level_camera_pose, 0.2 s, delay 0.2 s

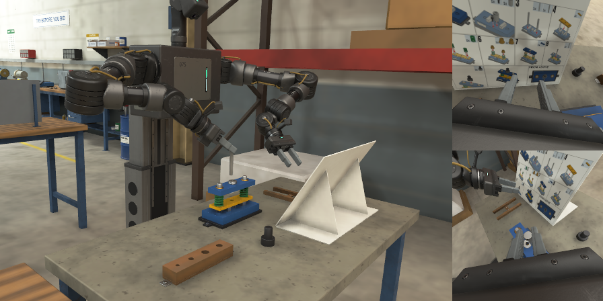R 26 257 1261, 74 60 30, 37 0 -93, 17. L 261 329 1394, 46 58 -67, -83 0 -56, 42. Camera 506, 1 21 98, 100 -4 0
R507564565574560530537500407017 L565582598546558433417500444042

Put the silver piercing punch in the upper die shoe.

R508569572573560533541500409008
